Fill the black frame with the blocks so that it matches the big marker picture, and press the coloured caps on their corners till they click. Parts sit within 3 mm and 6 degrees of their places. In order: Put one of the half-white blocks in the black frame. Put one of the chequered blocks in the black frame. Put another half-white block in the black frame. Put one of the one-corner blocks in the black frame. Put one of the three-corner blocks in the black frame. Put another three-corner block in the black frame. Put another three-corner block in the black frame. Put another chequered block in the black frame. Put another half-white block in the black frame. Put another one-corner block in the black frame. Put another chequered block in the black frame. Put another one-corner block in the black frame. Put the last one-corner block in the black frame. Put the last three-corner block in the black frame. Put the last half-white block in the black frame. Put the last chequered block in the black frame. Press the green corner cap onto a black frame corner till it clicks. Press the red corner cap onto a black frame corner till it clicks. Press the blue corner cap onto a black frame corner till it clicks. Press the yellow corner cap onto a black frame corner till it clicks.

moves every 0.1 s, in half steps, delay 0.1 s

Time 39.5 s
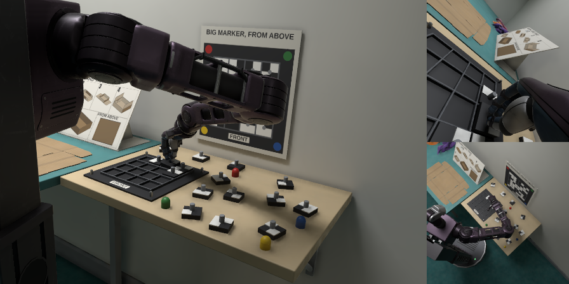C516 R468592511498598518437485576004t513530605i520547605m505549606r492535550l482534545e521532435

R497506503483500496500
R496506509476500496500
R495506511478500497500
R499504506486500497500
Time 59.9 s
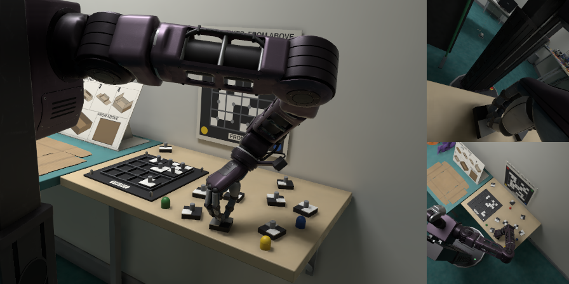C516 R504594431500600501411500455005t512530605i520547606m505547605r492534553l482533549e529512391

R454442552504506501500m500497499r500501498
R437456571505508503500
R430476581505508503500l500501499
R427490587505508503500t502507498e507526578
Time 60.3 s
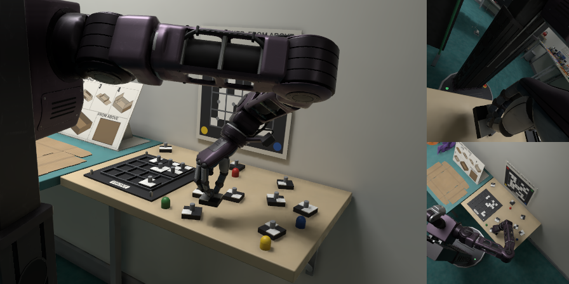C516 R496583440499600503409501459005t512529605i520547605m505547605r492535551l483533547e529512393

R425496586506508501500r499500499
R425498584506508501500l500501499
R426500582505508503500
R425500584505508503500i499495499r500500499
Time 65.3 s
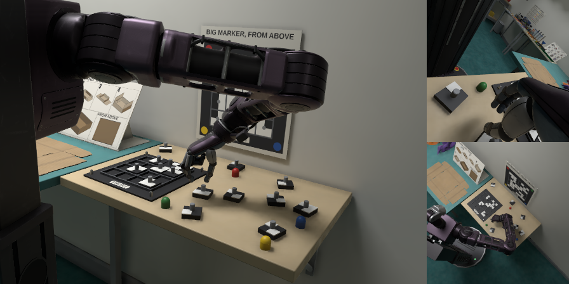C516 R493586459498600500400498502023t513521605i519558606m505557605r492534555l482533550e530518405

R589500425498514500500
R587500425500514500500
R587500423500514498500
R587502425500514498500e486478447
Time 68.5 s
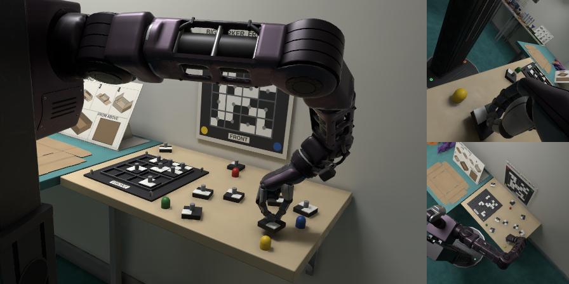C516 R531590428500600500403500523006t513529604i520548605m505547605r492534553l483533548e526507381

R427456562499494496500
R418474570499494496500
R416488574501492496500t501504499i499497499
R414496573501492496500t501505499r500500499l500500499
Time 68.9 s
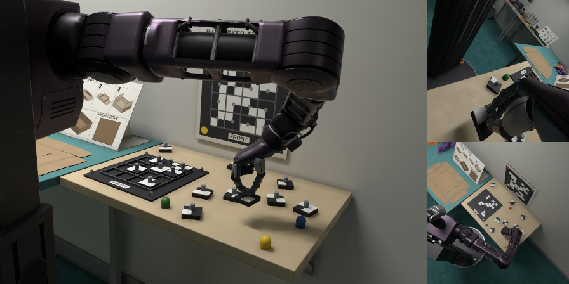C516 R516582441504600500402504518006t513528604i520547605m506547605r492534551l482534546e526506381

R413500575501492496500
R414500573501494496500
R414498573501494496500r500501499
R412498573501492496500
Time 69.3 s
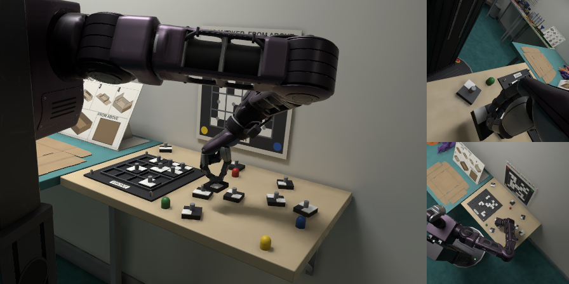C516 R498582456508600501401507513005t513529604i520547605m506547605r492534550l482534546e529512393

R414500573501492496500e501530593
R414500573501494496500e494528599
R414498573501494494500
R412500573501492496500
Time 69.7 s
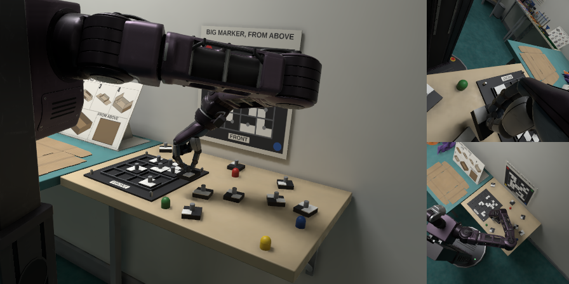C516 R481582471511599501401511508005t513529604i520547605m506547605r492535550l482534545e529519412

R414498573501492496500
R416500572501494494500
R419510568503494495500
R425522560503494497500e452520585
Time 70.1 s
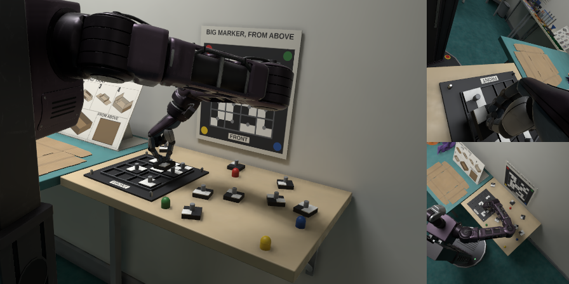C516 R464582486514599502401514503005t513529604i520547605m506547605r492535550l482534545e523524435

R449528539502494499500e466512555
R477528519502496499500e482512524
R493520504
hold
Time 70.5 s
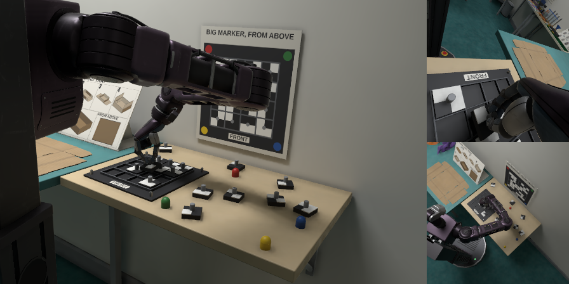C516 R455588494516599503401516499005t513529604i520547605m506547605r492535550l482534545e515528447

hold
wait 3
R499498498
R499498496
hold
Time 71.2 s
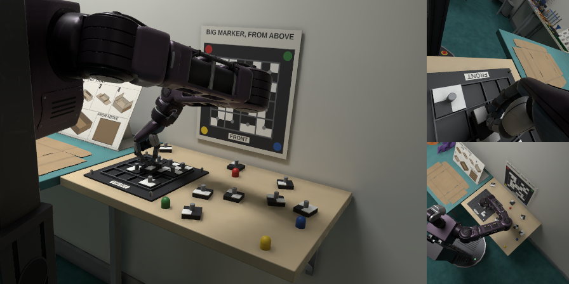C516 R455588494516599504401516499005t513529604i520547605m506547605r492535550l482534545e515529447

hold
hold
R496510501492502498500
R494520500488502499500
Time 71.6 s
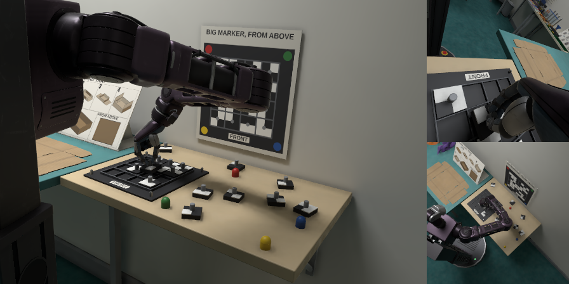C516 R455588493516599503401516499005t513529604i520547605m506547605r492535550l482534545e515529447

R488520499490502500500
R486514497496500501500
R494508499498500508500
R502506499498500518500
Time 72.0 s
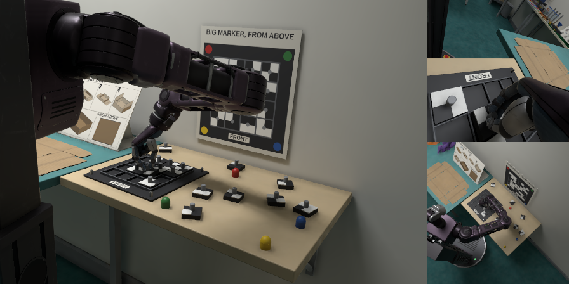C516 R453592493515599497401515499005t513529604i520547605m506547605r492535550l482534545e513531450

R508506500497500522500
R510508500497500522500
R506506501497500514500
hold
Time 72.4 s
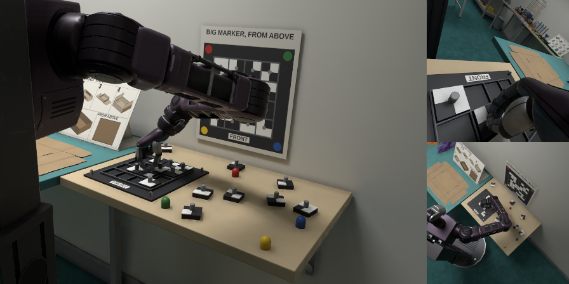C516 R455593493501600495400501499005t513528604i520547605m505546604r492535550l482534545e514534446

R498500500
hold
Rm500499500
R498498500t500501500i500499500m500499500
Rt500499500i500501500m500501500
R498498500t500497500i500503500m500503500
R499494498t500495500i500505500m500506500
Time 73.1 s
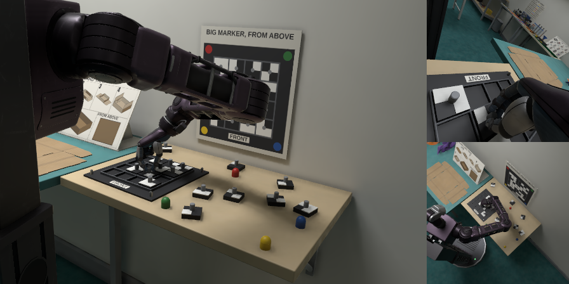C516 R455593493500600494400500499007t513527604i520548605m506547605r492535550l482534545e514534446

R501480496t500493500i500509500m500510500r500499502l500500501
R510466492t500496500m500508500r500498503l500500502
R537464476502500500500l500500503
R566470461r500499503
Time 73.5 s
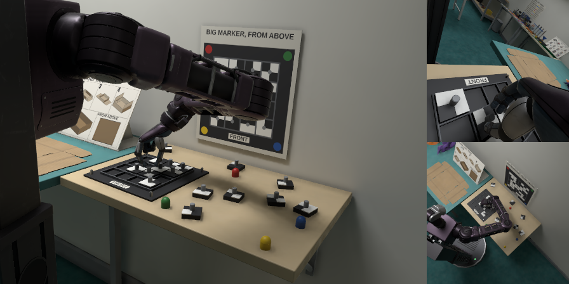C516 R457589492500600494400500499022t513522604i520556605m506556605r492534552l482534547e515532445

R585482447504498499500
R590492446l500500501e541470420
R590498444502498499500r500501502l500499502
R588500446502500500500
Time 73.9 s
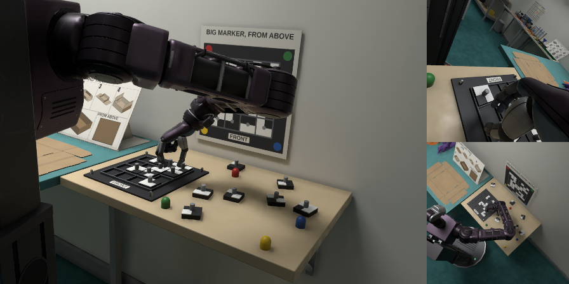C516 R474585482500600497400500498023t513522604i520557605m506557605r492533554l482534549e524527430

R585504447502500500500
R580510452502498499500
R553516468
R527520484
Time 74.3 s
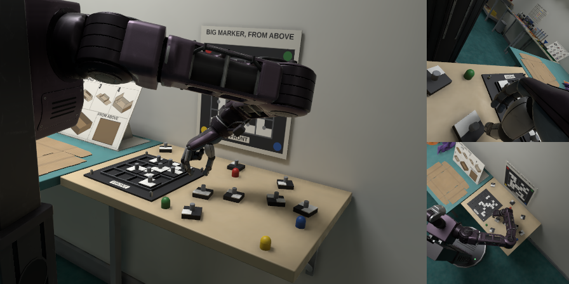C516 R492587472500600500400500497023t513522604i520557605m506557605r492534556l482533550e528523416

R507516496
hold
hold
hold
R498510500t500503500i499499500m500499500r500500499l501500499
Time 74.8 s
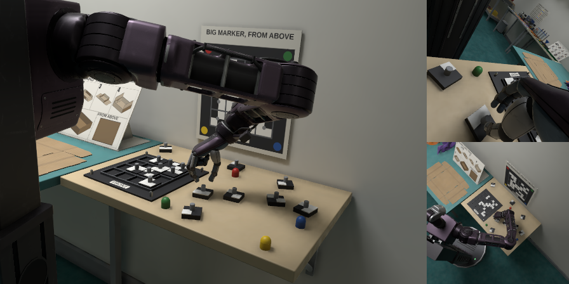C516 R494589471500600499400500497023t513522604i520557605m506557605r492534556l482533550e529523414

R498522500t500505499i499498500m500498500r500500498l501500498
R500528500t500501500i500499500m499500500r500499500l501500500
R498524500t500505499i500497500m500498500r500500499l500500499
Rt500499500i501500500m500500501r500500501l500500501
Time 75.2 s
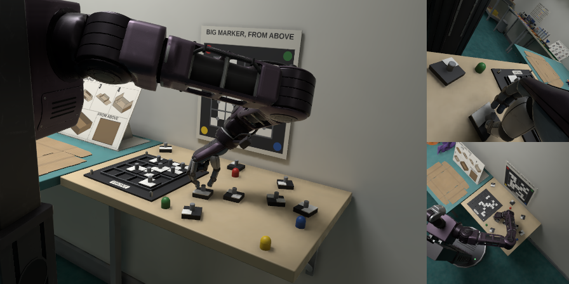C516 R494594471500600499400500497018t513525604i520556605m505556605r492534555l483533549e528525415

R498504500t500504499i500498499m500498499r500500499l500500499
Rt500497501i500501500m500501500r500500501l500500501
Rt500502500i500498500m500498499r499500500l500501500
Rt500501501i500498501m500497501r500500501l500500501
Rt500503500i500496500
Rt500503500i500496500m500496500
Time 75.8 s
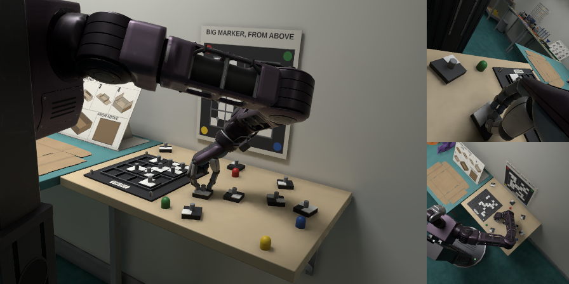C516 R494595471500600499400500497014t513527604i520554605m505554605r492534555l482533550e528525415

Rt500504500i500495500m500495500
Ri500496500m500495500
Rt500503500i500495500m500495500
Rt500501499i500499499m500499499
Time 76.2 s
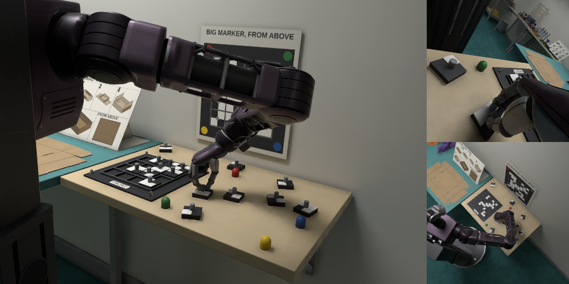C516 R494595470500600499400500497007t513529604i520549606m505549605r492534556l482533550e528525415

Rt500506498i499498499m500498499r500500498l500500498
hold
R496488501502502500500t500507498i499497499r500500497
R494468500500502502500l501500498
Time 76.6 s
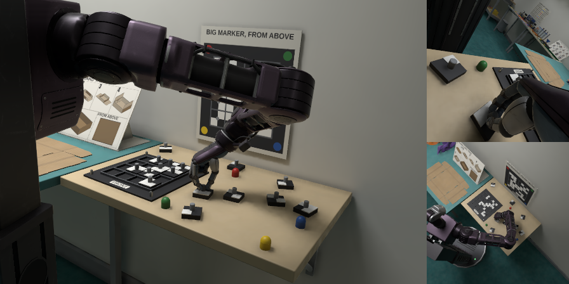C516 R494595470500600499400500497006t513530604i520548605m505549605r492534554l482533549e528525415

R476450506499506504500m500497498r500500498
R442440516499510506500t501505499r500500498l501500498
R413446526496514509500e499494522
R396464529495516511500e494500540
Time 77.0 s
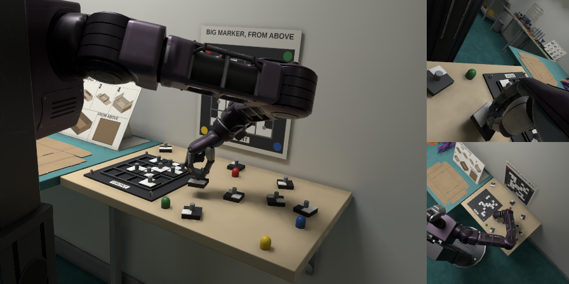C516 R489586472498600499400498502005t513530604i520548605m505549605r492534552l483533547e528523414

R389484532495516511500r499501499l500501499e488516548
R387494531498516510500e482526553
R389504530498516510500e480526557
R394516529500514510500
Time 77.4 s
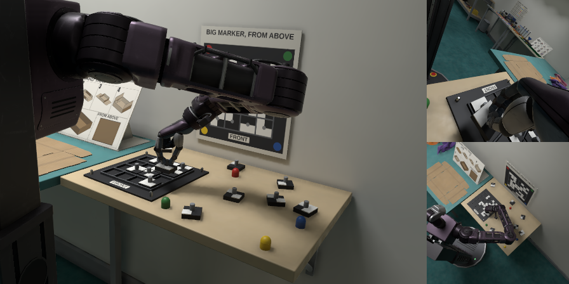C516 R467581478491600496401492513005t513530604i520548605m506549605r492534550l482533545e526526424

R418526525500512510500
R449532514500510508500
R478528505
hold
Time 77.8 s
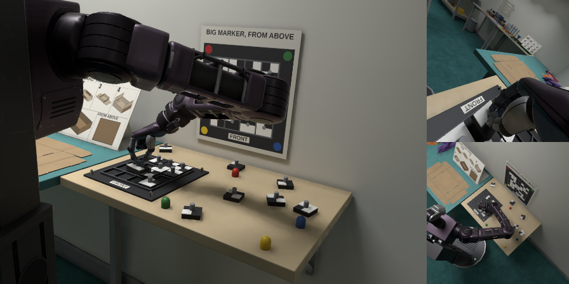C516 R450586483484599496403485522005t513530604i520548605m506549605r491534550l482534545e521532434

R496504499500500500500
hold
hold
hold
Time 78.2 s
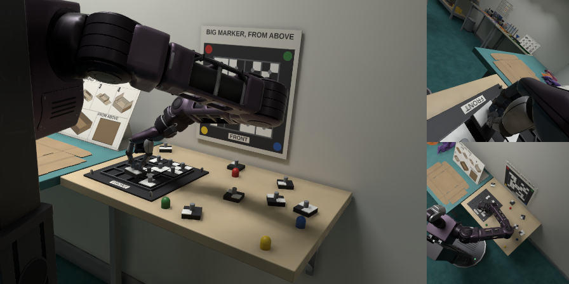C516 R449588483484599496404485522005t513530604i520548605m506549605r491534550l482534545e521533434

R500512500494504500500
R502522500489508501500
R508522502492508500500
R510514502
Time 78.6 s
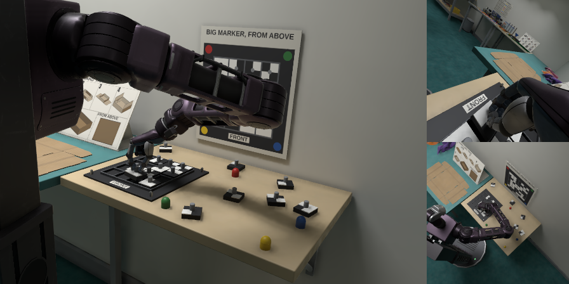C516 R449590483483598493404485526005t513530604i520548605m506549605r491534550l482534545e520534434

R504508499502500490500
R494506499505500481500
R488506497504500476500
R488508499503500478500
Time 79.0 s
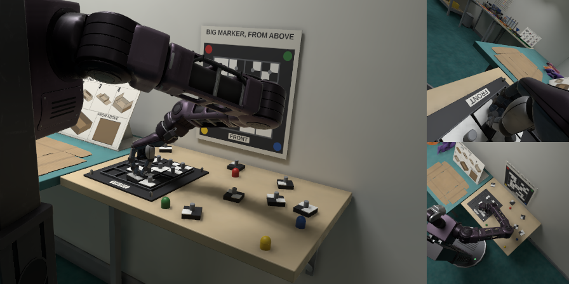C516 R450592483489599493404491527005t513531604i520549605m506549605r491534550l482534545e520534435

R492504498503500486500
hold
R498500500
hold
